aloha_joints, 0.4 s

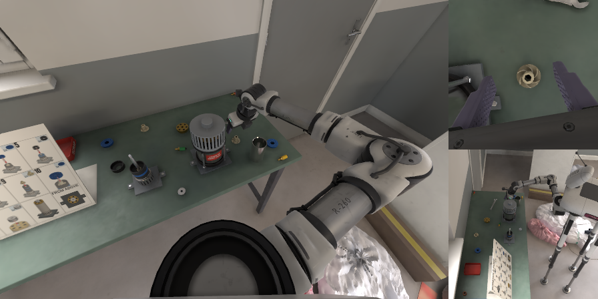R joints 66 96 -95 108 -91 61 14, 787 -62 82, 34 19 -92, 49 -87 1, 68. Torso joints 609. Base. Camera 246 -1 595, 63 -1 -78, -2 -100 0
[1.150, 1.679, -1.656, 1.879, -1.592, 1.068, 0.236, 0.62, 0.609, 0.000, 0.000, 0.000]

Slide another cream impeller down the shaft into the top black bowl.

[1.154, 1.635, -1.654, 1.835, -1.528, 1.072, -0.002, 0.32, 0.609, 0.000, 0.000, 0.000]
